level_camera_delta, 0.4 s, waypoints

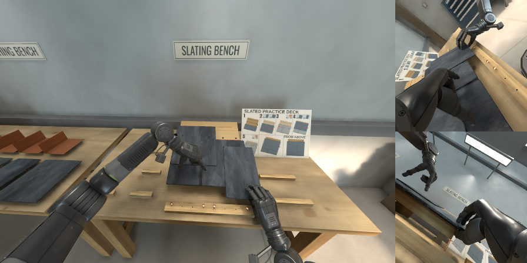R 211 509 331, -19 25 95, -14 -96 22, 16, tips 14 28 125, 21 58 124, 5 60 124, -13 59 122, -28 57 109. L -26 450 410, 1 99 14, -100 0 7, 72, tips 15 12 123, 16 -106 124, 6 -44 75, -10 -40 66, -21 -39 60. Base. Head 3 28. Camera 1367, 0 53 85, 100 0 0

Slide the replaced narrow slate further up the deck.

R504507479497500500517t501495499i500512501m499511501r501513499l500516501 L500499500500500500501t500501500i500500500m500500500r500500501l501500500 B500500500 E500501
